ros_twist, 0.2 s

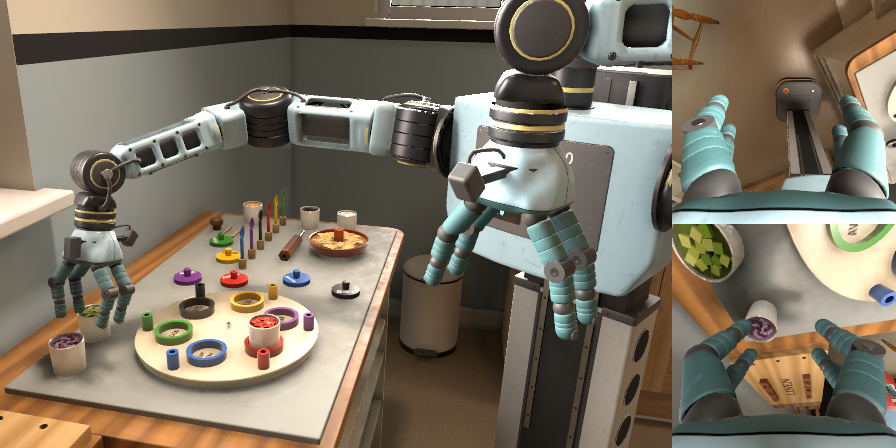R 550 -491 112, 21 11 -97, -41 91 2, 64, tips 19 -40 131, 19 40 131, -19 41 131, -19 -40 131. L 412 139 334, 0 0 -100, 0 -100 0, 112, tips 19 66 131, 19 -66 131, -19 -66 131, -19 66 131. Base. Camera 857 385 561, -65 -68 -33, -73 69 2

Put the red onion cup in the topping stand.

right_twist: {linear: {x: 0.076, y: -0.054, z: -0.031}, angular: {x: 0.03, y: -0.08, z: -0.23}}
right_gripper: {position: 0.064}
right_thumb: {thumb_x: 0.000, thumb_y: 0.000, thumb_z: 0.000}
right_index: {index_x: 0.000, index_y: 0.000, index_z: 0.000}
right_middle: {middle_x: 0.000, middle_y: 0.000, middle_z: 0.000}
right_ring: {ring_x: 0.000, ring_y: 0.000, ring_z: 0.000}
left_twist: {linear: {x: 0.000, y: 0.000, z: 0.000}, angular: {x: 0.00, y: 0.00, z: 0.00}}
left_gripper: {position: 0.112}
left_thumb: {thumb_x: 0.000, thumb_y: 0.000, thumb_z: 0.000}
left_index: {index_x: 0.000, index_y: 0.000, index_z: 0.000}
left_middle: {middle_x: 0.000, middle_y: 0.000, middle_z: 0.000}
left_ring: {ring_x: 0.000, ring_y: 0.000, ring_z: 0.000}
cmd_vel: {linear: {x: 0.000, y: 0.000}, angular: {z: 0.00}}
